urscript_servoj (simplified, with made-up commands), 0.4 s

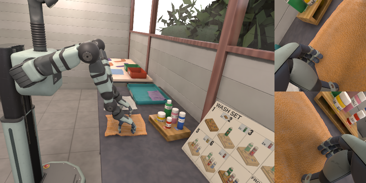R joints 119 7 13 106 7 23 -13, 533 -147 19, 0 1 -100, 99 17 0, 59, tips 13 3 104, 18 75 105, 3 75 105, -11 76 102. L joints 116 -11 26 98 30 17 18, 532 45 21, -1 0 -100, -100 -4 1, 59, tips 12 -4 104, 18 -75 105, 3 -75 106, -10 -75 102. Torso joints 717. Base. Camera 457 -994 578, 13 93 -34, 99 -11 8
right: servoj([2.0743, 0.1157, 0.2288, 1.8518, 0.1139, 0.4012, -0.2300])
right: rq_move(69)
right: set_thumb([0.013, 0.003, 0.104])
right: set_index([0.018, 0.075, 0.105])
right: set_middle([0.003, 0.075, 0.105])
right: set_ring([-0.011, 0.076, 0.102])
left: servoj([2.0325, -0.1942, 0.4576, 1.7120, 0.5306, 0.2915, 0.3082])
left: rq_move(70)
left: set_thumb([0.012, -0.004, 0.104])
left: set_index([0.018, -0.075, 0.105])
left: set_middle([0.003, -0.075, 0.106])
left: set_ring([-0.010, -0.075, 0.102])
set_torso([0.717])
set_base([0.000, 0.000, 0.0000])

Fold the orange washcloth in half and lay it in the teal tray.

right: servoj([2.0678, 0.1167, 0.2271, 1.8467, 0.1104, 0.4032, -0.2326])
right: rq_move(70)
right: set_thumb([0.013, 0.004, 0.104])
right: set_index([0.018, 0.074, 0.105])
right: set_middle([0.003, 0.075, 0.106])
left: servoj([2.0258, -0.1958, 0.4554, 1.7115, 0.5302, 0.3004, 0.3111])
left: rq_move(69)
left: set_thumb([0.012, -0.003, 0.104])
